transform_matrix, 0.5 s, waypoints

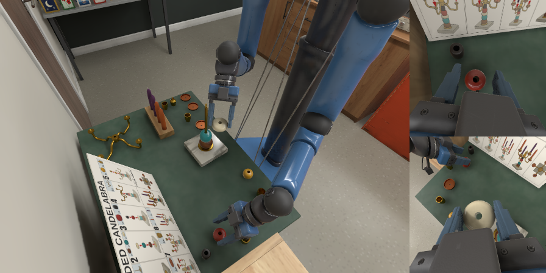R 438 90 994, 43 50 -75, 76 -65 0, 54. L 587 336 800, 63 -23 -75, -35 -94 0, 57. Base. Camera 739 485 1519, -33 -54 -77, -86 52 0
right matrix: 0.484 0.762 0.429 0.438 0.572 -0.647 0.504 0.090 0.662 0.001 -0.749 0.994; gripper: 0.054
left matrix: 0.698 -0.349 0.626 0.587 -0.261 -0.937 -0.231 0.336 0.667 -0.002 -0.745 0.800; gripper: 0.057
base: 0.000 0.000 0.000

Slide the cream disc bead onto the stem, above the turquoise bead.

right matrix: 0.485 0.761 0.431 0.438 0.568 -0.648 0.507 0.004 0.665 -0.001 -0.747 1.049; gripper: 0.048
left matrix: 0.698 -0.348 0.625 0.587 -0.261 -0.937 -0.230 0.336 0.666 -0.003 -0.746 0.800
